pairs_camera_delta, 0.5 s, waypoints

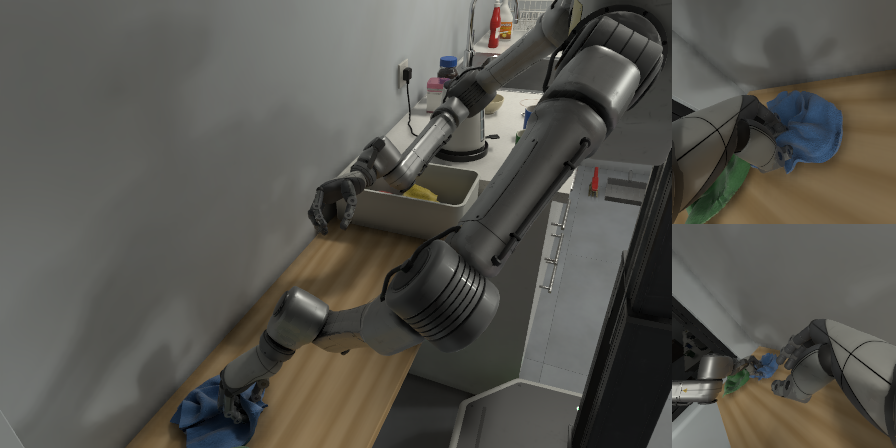R -5 -1 1127, -2 83 -55, -100 3 7, 26, tips 15 30 134, 25 72 136, 7 72 135, -11 73 131. L -164 340 977, 3 85 53, 94 -20 27, 2, tips 18 -46 131, 24 -64 134, 7 -66 134, -11 -63 132. Camera 818, -6 -84 -54

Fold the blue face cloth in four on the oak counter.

R: position x=-1 y=+1 z=+0 thumb thumb_x=+0 thumb_y=+0 thumb_z=+0 index index_x=+0 index_y=+0 index_z=-1 middle middle_x=+0 middle_y=+0 middle_z=+0 | L: position x=+1 y=-5 z=-2 rotation rx=+0.1 ry=+0.2 rz=-0.3 grip=-2 thumb thumb_x=+2 thumb_y=-23 thumb_z=-11 index index_x=-1 index_y=+17 index_z=-6 middle middle_x=-1 middle_y=+9 middle_z=-3 ring ring_x=+0 ring_y=+3 ring_z=+0
